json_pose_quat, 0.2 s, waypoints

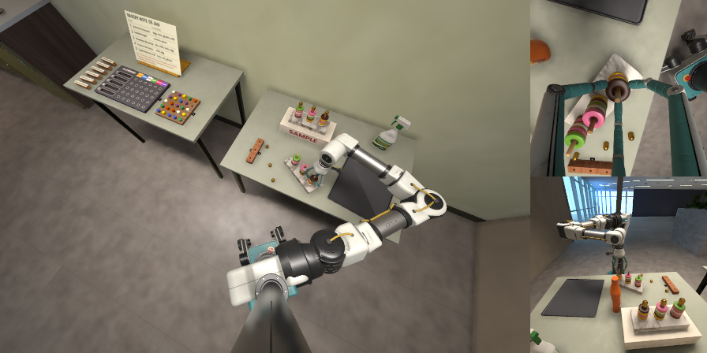R 387 -387 111, 0 1 -100, -42 91 0, 39, tips 0 -28 199, 22 13 199, -22 12 199. Base. Camera 128 -27 1039, 35 -10 -93, -29 -96 -1
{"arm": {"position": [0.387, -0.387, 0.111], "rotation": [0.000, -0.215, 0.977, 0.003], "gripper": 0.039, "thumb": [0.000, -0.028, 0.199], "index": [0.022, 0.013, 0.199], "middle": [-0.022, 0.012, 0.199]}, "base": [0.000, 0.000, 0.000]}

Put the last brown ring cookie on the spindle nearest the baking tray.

{"arm": {"position": [0.388, -0.387, 0.109], "rotation": [0.001, -0.215, 0.977, 0.002], "gripper": 0.024, "thumb": [0.000, -0.020, 0.197], "index": [0.014, 0.006, 0.196], "middle": [-0.013, 0.005, 0.196]}}
